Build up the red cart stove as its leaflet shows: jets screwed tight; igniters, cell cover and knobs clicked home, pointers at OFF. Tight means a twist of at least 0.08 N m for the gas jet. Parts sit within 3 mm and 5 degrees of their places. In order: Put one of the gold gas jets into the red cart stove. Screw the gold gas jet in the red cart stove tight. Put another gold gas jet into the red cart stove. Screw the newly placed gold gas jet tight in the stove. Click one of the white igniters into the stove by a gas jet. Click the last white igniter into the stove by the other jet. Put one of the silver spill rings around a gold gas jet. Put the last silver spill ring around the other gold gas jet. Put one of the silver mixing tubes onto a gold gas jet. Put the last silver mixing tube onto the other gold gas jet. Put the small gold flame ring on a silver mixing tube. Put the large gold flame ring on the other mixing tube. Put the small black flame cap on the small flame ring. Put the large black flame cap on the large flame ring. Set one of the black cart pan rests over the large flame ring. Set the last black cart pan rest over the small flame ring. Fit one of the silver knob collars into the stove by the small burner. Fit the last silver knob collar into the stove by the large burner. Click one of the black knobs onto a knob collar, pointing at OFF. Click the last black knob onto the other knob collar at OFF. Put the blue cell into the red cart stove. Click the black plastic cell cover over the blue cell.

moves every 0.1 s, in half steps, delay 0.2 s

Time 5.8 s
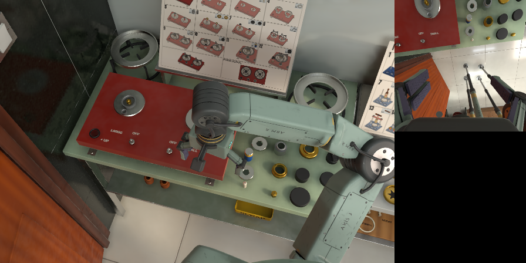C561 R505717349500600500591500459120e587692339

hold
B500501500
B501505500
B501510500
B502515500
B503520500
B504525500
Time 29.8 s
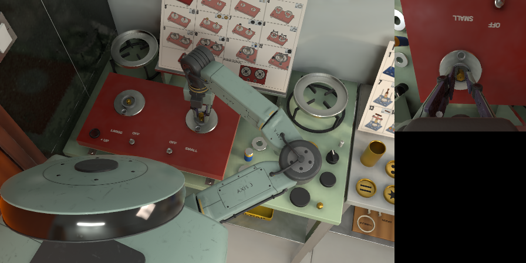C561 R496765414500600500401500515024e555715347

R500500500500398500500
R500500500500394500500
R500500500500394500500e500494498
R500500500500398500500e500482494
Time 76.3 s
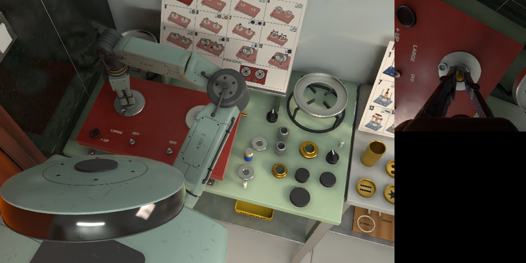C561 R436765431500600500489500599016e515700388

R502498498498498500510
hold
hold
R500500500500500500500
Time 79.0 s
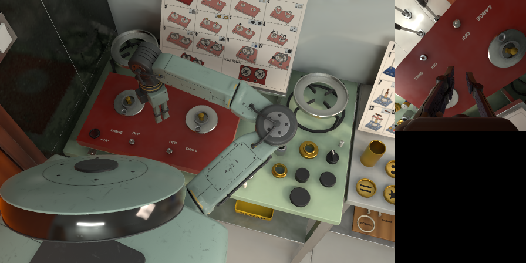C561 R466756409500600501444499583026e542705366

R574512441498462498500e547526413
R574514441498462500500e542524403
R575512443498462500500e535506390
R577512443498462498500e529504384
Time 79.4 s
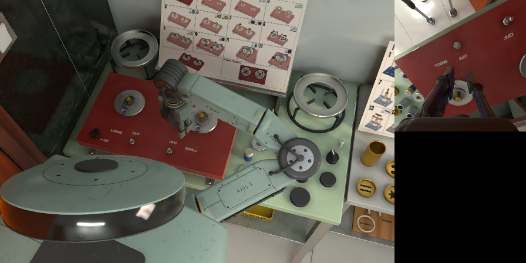C561 R482758396500600501423500563026e554712348

R575512443500464498500e516500381
R574514441500464500500e510516381
R574512441498462500500e503516384
R575512443498462498500e493512388
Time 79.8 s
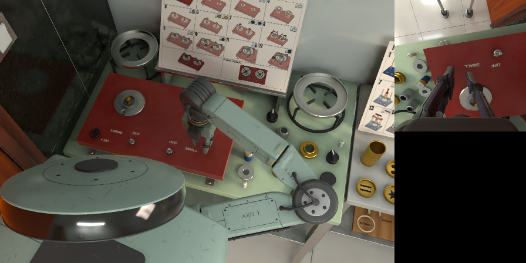C561 R499761384500600501408500540026e560714323

R575516443500462498500e483510385
R575518443500462500500e475514391
R571522445498464500500e470506400
R563528452498470498500e468502414
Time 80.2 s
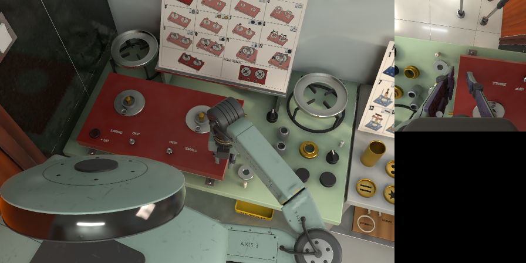C561 R515764372500600501401500512026e560718297

R548530463500476498500e474512440
R529526478500484498500
R513522491500492498500
R504512498
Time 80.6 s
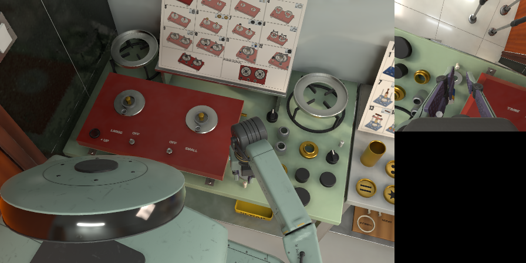C561 R527770362500600500400500491026e554721278

R500504500500500500500
R500500500
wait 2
R500512500
R500526500
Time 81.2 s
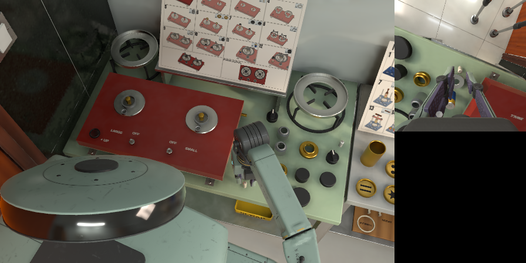C561 R528773362500600500401500489026e553723275

R498534500
R498536500
R498528500
R500518500
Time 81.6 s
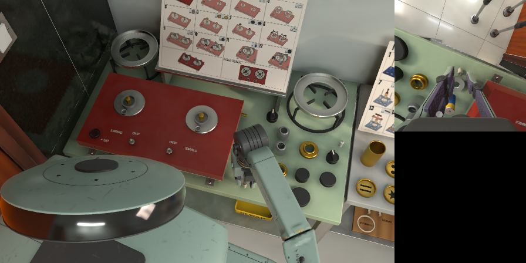C561 R528777362500600500401500489026e553725275

hold
R500502500
R500500500500500500474
hold
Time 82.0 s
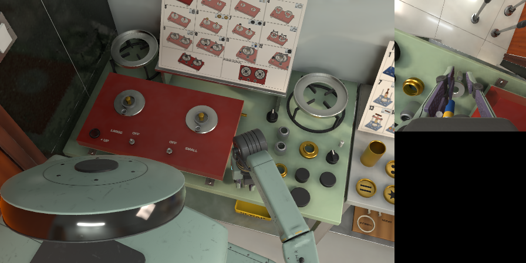C561 R528782362500600500401500489026e553727275

hold
hold
hold
hold
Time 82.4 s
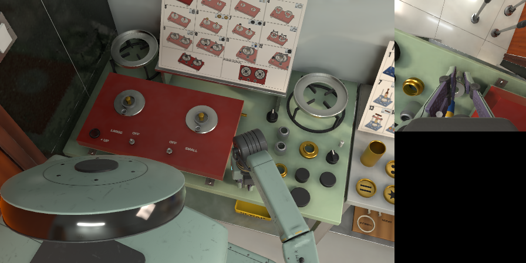C561 R528782362500600500401500489010e553727275

hold
hold
R500488500
R498474502
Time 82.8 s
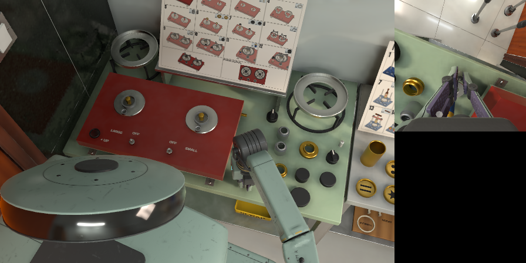C561 R528782362500600500401500489010e553727275

R491452513500494500500
R482438525500486500500
R467438542500476500500
R453444555498468500500
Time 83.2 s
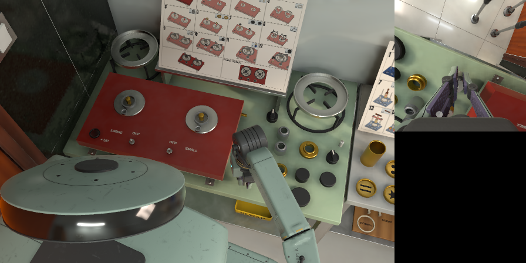C561 R527776363500600500401500488010e554724277

R450456561498464500500
R450466563500464502500
R450474561502464502500
R448476561502464500500
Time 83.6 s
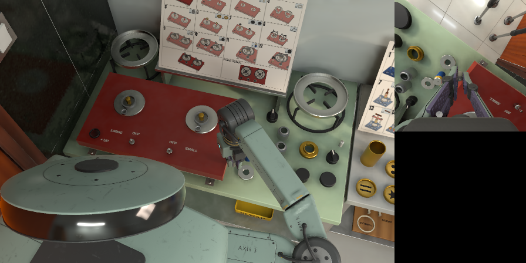C561 R518764374501600499406500466010e559715294

R448478563500464500500
R448478563500464500500
R452480559502466502500
R452482559502466502500
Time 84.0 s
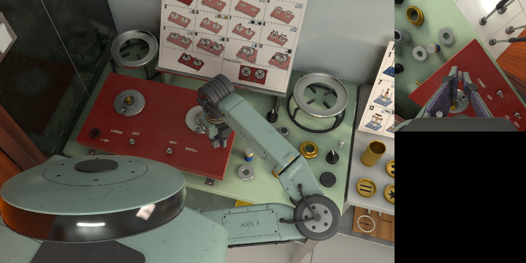C561 R506758389501600499420500440010e560710321

R457490553500470500500
R465496542500476500500
R478504527502484500500
R489508515
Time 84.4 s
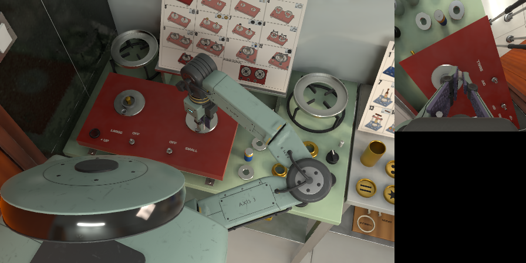C561 R497755400500600499435500424010e557708335

R496508504502498502500
hold
R502500500500500500500
hold
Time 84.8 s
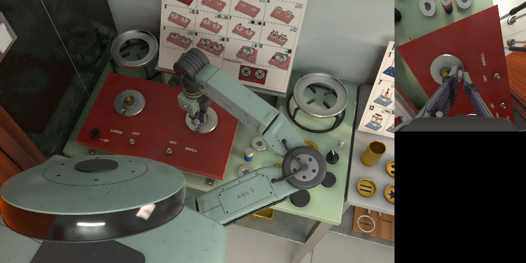C561 R493756404500600500441500419010e556709340

hold
hold
R500512500
R498526500
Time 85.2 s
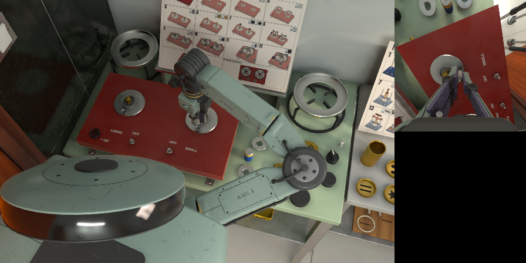C561 R493756404500600500441500419010e556709340

R498532500
R500530500
R500526498
R500520498
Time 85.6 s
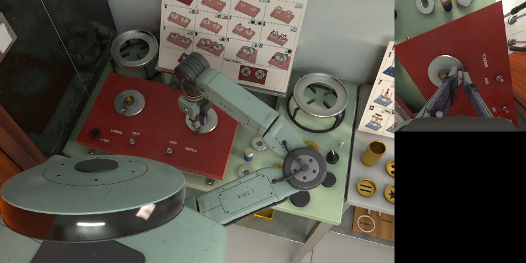C561 R493760404500600500441500419010e556711340

R500516500
R500518500
R500518500
R500524500
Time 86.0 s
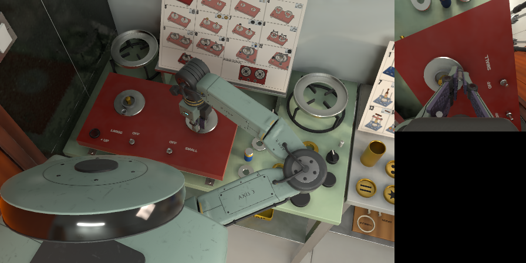C561 R493765403500600500441500419010e557713340

hold
hold
R502508500e500510504
R502496500
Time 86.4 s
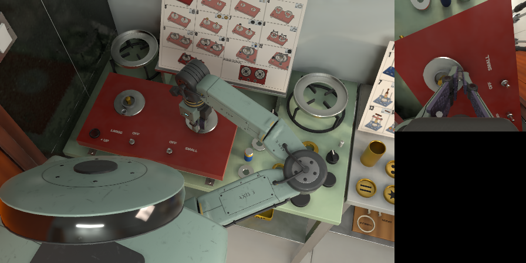C561 R493765403500600501441501419009e557713340

R500494500
hold
hold
R502496500
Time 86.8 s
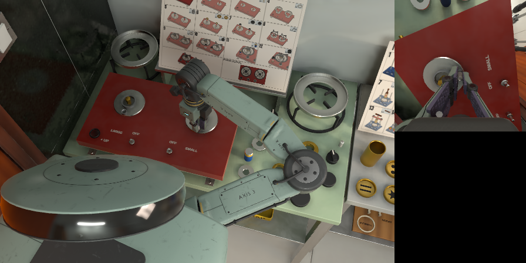C561 R493765403500600500441500419009e557714340

R502500500500500500510
hold
hold
hold
hold
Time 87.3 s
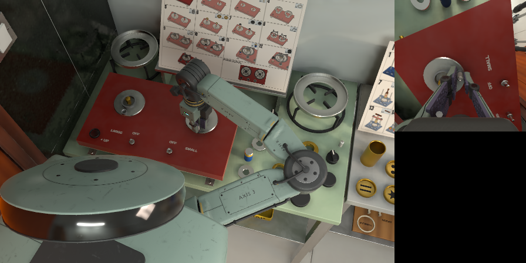C561 R493765403500600500441500419018e557714340

hold
R500488500
R502474500500500500506
R512452499
R528440498
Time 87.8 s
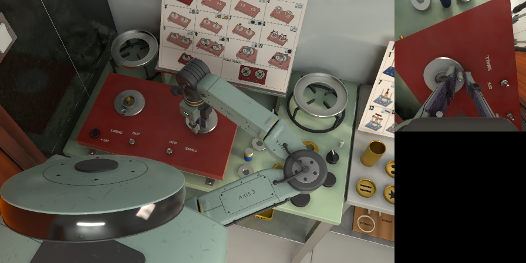C561 R493765403500600500441500419020e557714340

R560450494
R588472492500498500500e508478431
R602494492e507484427
R606504491
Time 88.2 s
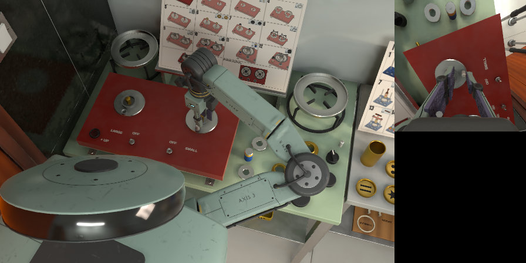C561 R503753403500600500441500419026e558709331

R606514491
R604518491e501494446
R604518491500498498500e497486450
R606518491
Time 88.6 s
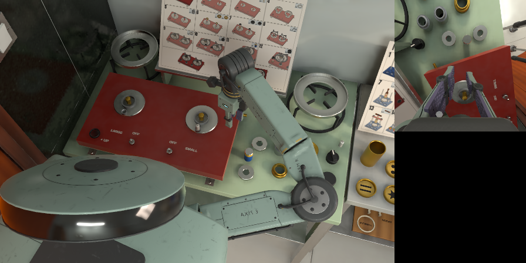C561 R523754401499600500442500419026e560711321

R604520493
R606520493
R604518491
R602520492500498498500
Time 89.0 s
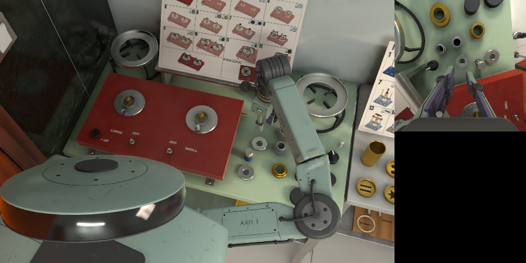C561 R545758400500600500443500418026e560711312

R606520493
R606520493
R604520493
R602520494
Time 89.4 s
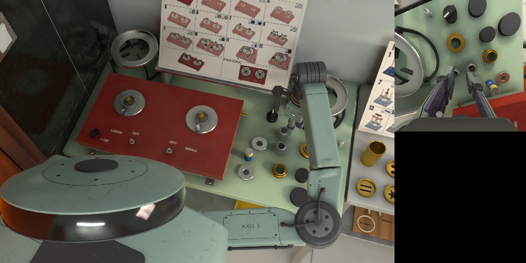C561 R571763398499600500443499418026e561716310

R600522494500498498500
R598524494
R584526495
R566524498
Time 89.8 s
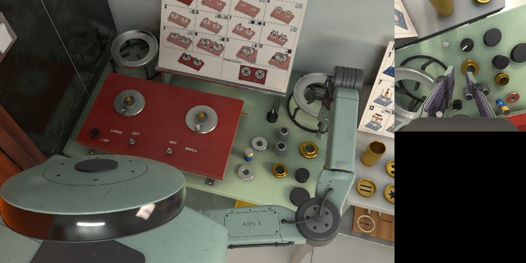C561 R593767397499600499444499417026e562719314

R540520499
R520518501
R506510502
hold
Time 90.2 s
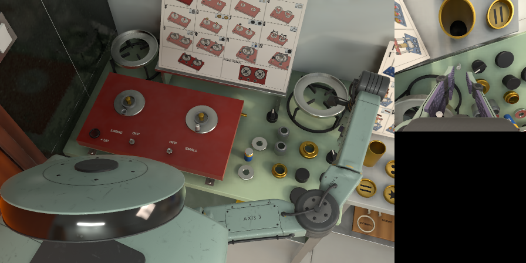C561 R606771396499600499444499417026e562721318

R500500502
hold
hold
hold
